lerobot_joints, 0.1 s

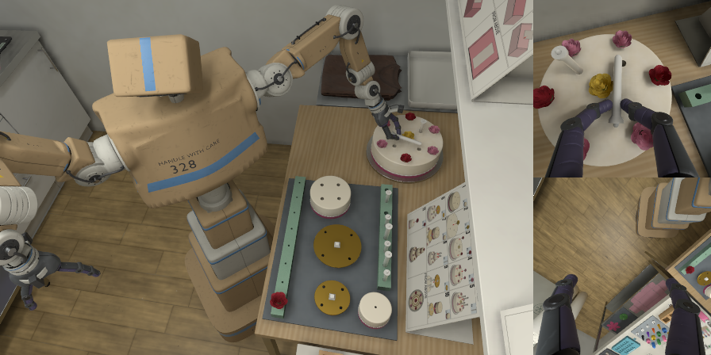R joints -7 146 16 102 -76 54 32, 307 -431 487, 0 0 -100, 0 100 0, 126, tips 0 -74 146, 0 74 147. L joints 40 109 -116 101 16 -11 -155, 151 703 130, 45 33 -83, 60 -80 0, 10, tips 0 5 145, 0 -21 146. Torso joints 577. Base. Camera 863 -104 1322, -55 20 -81, 48 87 -11
{"right_j1.pos": -7.4, "right_j2.pos": 145.8, "right_j3.pos": 16.1, "right_j4.pos": 101.9, "right_j5.pos": -75.7, "right_j6.pos": 53.8, "right_j7.pos": 31.7, "right_grip.pos": 100, "right_thumb_x.pos": 0.0, "right_thumb_y.pos": -74.4, "right_thumb_z.pos": 146.1, "right_index_x.pos": 0.0, "right_index_y.pos": 73.6, "right_index_z.pos": 146.7, "left_j1.pos": 39.8, "left_j2.pos": 108.7, "left_j3.pos": -116.1, "left_j4.pos": 100.7, "left_j5.pos": 16.1, "left_j6.pos": -11.3, "left_j7.pos": -154.6, "left_grip.pos": 8, "left_thumb_x.pos": 0.0, "left_thumb_y.pos": 5.1, "left_thumb_z.pos": 145.1, "left_index_x.pos": 0.0, "left_index_y.pos": -21.4, "left_index_z.pos": 146.0, "t1.pos": 577.2, "forward.pos": 0.0, "left.pos": 0.0, "turn_left.pos": 0.0}

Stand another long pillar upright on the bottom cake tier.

{"right_j1.pos": -7.5, "right_j2.pos": 145.8, "right_j3.pos": 16.1, "right_j4.pos": 101.8, "right_j5.pos": -75.7, "right_j6.pos": 53.8, "right_j7.pos": 31.7, "right_grip.pos": 100, "right_thumb_x.pos": 0.0, "right_thumb_y.pos": -74.4, "right_thumb_z.pos": 146.1, "right_index_x.pos": 0.0, "right_index_y.pos": 73.6, "right_index_z.pos": 146.8, "left_j1.pos": 39.6, "left_j2.pos": 112.9, "left_j3.pos": -112.1, "left_j4.pos": 103.6, "left_j5.pos": 12.4, "left_j6.pos": -10.6, "left_j7.pos": -151.4, "left_grip.pos": 0, "left_thumb_x.pos": 0.0, "left_thumb_y.pos": 2.0, "left_thumb_z.pos": 143.8, "left_index_x.pos": 0.0, "left_index_y.pos": -16.7, "left_index_z.pos": 144.8, "t1.pos": 577.2, "forward.pos": 0.1, "left.pos": -0.1, "turn_left.pos": 0.0}
